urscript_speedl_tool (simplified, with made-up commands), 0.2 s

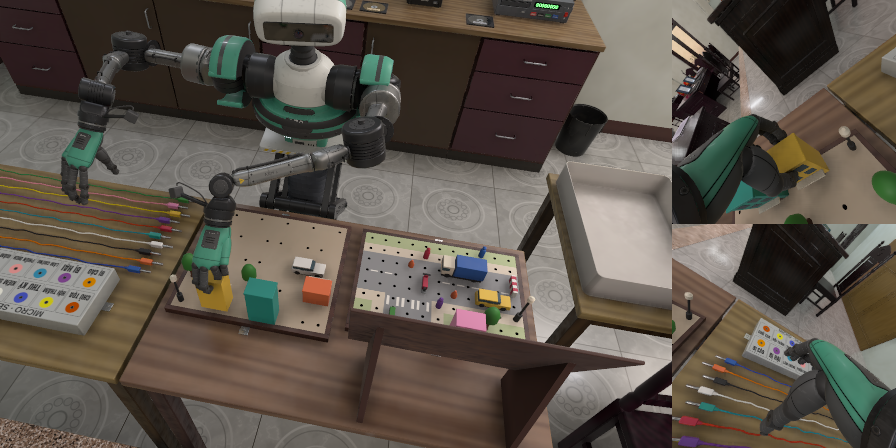R -545 767 815, 0 100 -1, -34 -1 -94, 96, tips 15 -12 123, 21 106 124, 4 106 125, -13 107 122, -28 104 102. L -244 844 604, -1 100 -1, 18 1 98, 38, tips 15 -20 124, 24 -73 125, 6 -73 125, -9 -40 59, -21 -40 53. Base. Camera 1790, 4 73 68, 100 -5 0

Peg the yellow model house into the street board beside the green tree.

right: speedl(in_tool([0.000, 0.000, 0.000, 0.00, 0.00, 0.00]), a=5)
right: rq_move(0)
right: set_thumb([0.000, 0.000, 0.000])
right: set_index([0.000, 0.000, 0.000])
right: set_middle([0.000, 0.000, 0.000])
right: set_ring([0.000, 0.000, 0.000])
right: set_little([0.000, 0.000, 0.000])
left: speedl(in_tool([0.000, 0.000, 0.000, 0.00, 0.00, 0.00]), a=5)
left: rq_move(193)
left: set_thumb([0.000, 0.000, 0.000])
left: set_index([0.000, 0.000, 0.000])
left: set_middle([0.000, 0.000, 0.000])
left: set_ring([-0.002, -0.002, -0.006])
left: set_little([-0.001, -0.004, -0.007])
set_base([0.000, 0.000, 0.00])
